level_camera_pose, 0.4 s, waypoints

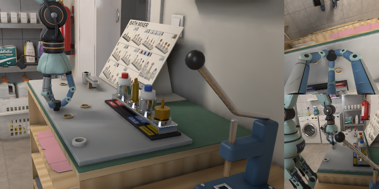R -241 285 845, 1 100 0, 28 0 96, 21, tips 0 -18 146, 16 9 146, -17 9 146. Base. Camera 325, 1 28 96, 100 -5 0
R440571461501600500528500596021t500500500i500500500m500500500 B500500500

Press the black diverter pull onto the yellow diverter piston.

R447565458501600500528500596006t500516492i480488488m520488488
